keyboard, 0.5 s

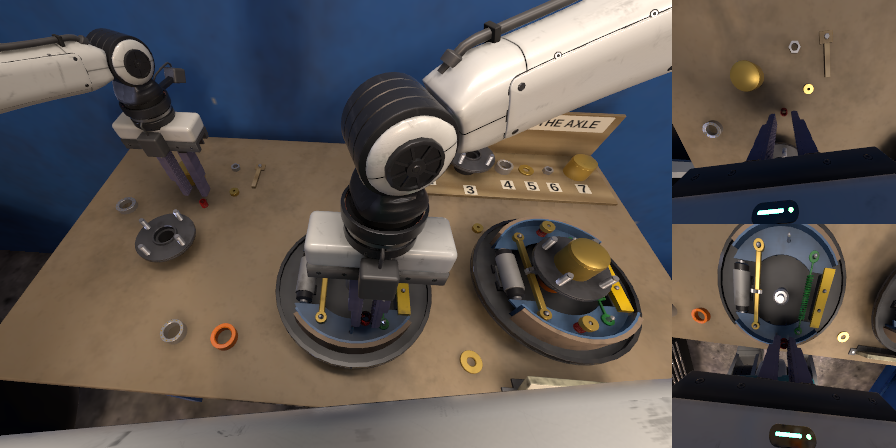R 39 376 125, 0 99 -12, 100 -1 -8, 14. L -293 448 414, 0 100 0, 100 0 -8, 28. Base. Head -4 54. Camera 505, 0 81 58, 100 0 0

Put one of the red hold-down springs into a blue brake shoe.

R> a13 f9 s3 x14
